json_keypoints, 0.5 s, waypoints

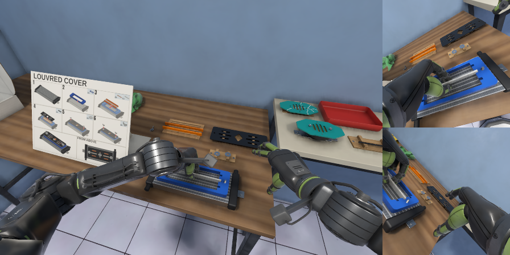R 460 -87 107, 44 22 -87, 77 41 49, 96, tips 15 -10 124, 24 103 125, 6 104 125, -10 40 66, -21 39 60. L 434 114 43, 2 -19 -98, -100 -9 0, 2, tips 14 -38 124, 23 -54 125, 7 -56 124, -10 -41 61, -22 -40 55. Base. Camera 102 23 527, 74 22 -64, 28 -96 0
{"right": {"points": [407.2, -114.2, 212.0, 414.9, -110.9, 78.9, 504.2, -63.5, 135.8], "thumb": [15.1, -10.1, 123.7], "index": [24.1, 103.5, 125.1], "middle": [6.0, 103.6, 125.3], "ring": [-10.1, 40.1, 66.1], "little": [-21.5, 39.2, 59.7]}, "left": {"points": [431.4, 136.7, 161.0, 422.6, 113.2, 43.1, 444.8, 115.1, 43.2], "thumb": [14.5, -37.7, 124.0], "index": [23.2, -54.2, 124.7], "middle": [6.8, -55.7, 124.1], "ring": [-9.7, -41.1, 60.6], "little": [-21.7, -40.4, 54.7]}, "base": [0.0, 0.0, 0.000]}

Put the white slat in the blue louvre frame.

{"right": {"points": [407.8, -113.9, 211.8, 415.4, -110.7, 78.8, 504.7, -63.3, 135.6], "thumb": [15.2, -10.1, 123.9], "index": [24.2, 103.5, 125.3], "middle": [6.1, 104.2, 125.3], "ring": [-10.2, 40.2, 65.4], "little": [-21.2, 39.2, 59.7]}, "left": {"points": [431.8, 136.4, 180.5, 423.2, 113.0, 62.7, 443.1, 114.7, 62.6], "thumb": [15.0, -41.8, 122.8], "index": [23.0, -52.9, 124.3], "middle": [6.6, -54.7, 124.4], "ring": [-9.7, -41.2, 60.5], "little": [-21.5, -40.4, 54.6]}, "base": [0.0, 0.1, 0.000]}
